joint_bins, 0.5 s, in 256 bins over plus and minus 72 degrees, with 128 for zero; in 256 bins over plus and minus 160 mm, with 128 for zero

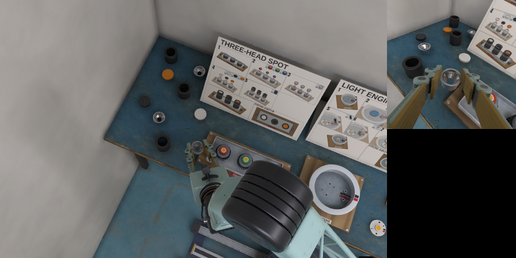R joints 11 41 138 -137 53 1, 697 -312 104, 49 -64 -59, -80 -59 -2, 46. Torso joints 89. Base. Camera 571 40 1412, 12 -30 -95, -92 -40 1

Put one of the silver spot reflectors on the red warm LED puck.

128 125 131 155 128 127 53 128 128 128 128
